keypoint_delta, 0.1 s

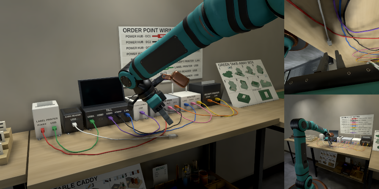R 90 260 800, 56 82 8, -14 0 99, 23. Camera 330, -1 19 98, 100 5 0

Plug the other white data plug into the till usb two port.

R502503501501500498503500498
